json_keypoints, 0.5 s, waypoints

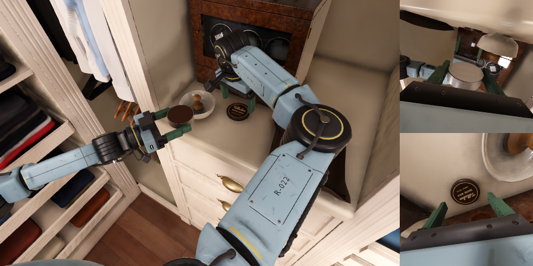R 523 -467 50, 9 -15 -98, 84 54 -1, 94. L 462 -278 87, 24 -97 0, 97 24 0, 75. Camera -2 -275 569, 64 -7 -77, -20 -98 -7
{"right": {"points": [513.1, -449.0, 167.8, 475.3, -498.2, 50.3, 571.6, -436.5, 49.1]}, "left": {"points": [433.0, -161.2, 87.3, 508.2, -266.0, 87.3, 416.4, -289.1, 86.8]}}

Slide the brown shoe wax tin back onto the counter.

{"right": {"points": [486.3, -389.4, 225.1, 481.5, -451.7, 107.7, 526.9, -346.8, 105.9]}, "left": {"points": [433.1, -161.2, 87.3, 503.7, -267.2, 87.3, 421.1, -288.0, 86.8]}}
